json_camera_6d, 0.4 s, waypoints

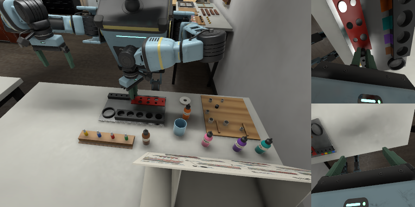R -430 -175 660, -1 70 71, -100 -8 6, 110. L -109 -41 740, -2 70 71, -59 57 -58, 15. Base. Camera 543, 2 -70 -71
{"right": {"position": [-0.430, -0.175, 0.660], "rotation": [-0.097, 0.706, -0.701, -0.995, -0.079, 0.058], "gripper": 0.110}, "left": {"position": [-0.109, -0.041, 0.740], "rotation": [0.810, 0.426, -0.403, -0.586, 0.567, -0.579], "gripper": 0.015}, "base": [0.000, 0.000, 0.000]}

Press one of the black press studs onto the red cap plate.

{"right": {"position": [-0.430, -0.175, 0.660], "rotation": [-0.097, 0.707, -0.701, -0.995, -0.081, 0.055], "gripper": 0.110}, "left": {"position": [-0.110, -0.034, 0.747], "rotation": [0.806, 0.431, -0.406, -0.592, 0.560, -0.579], "gripper": 0.000}, "base": [0.000, 0.000, 0.000]}
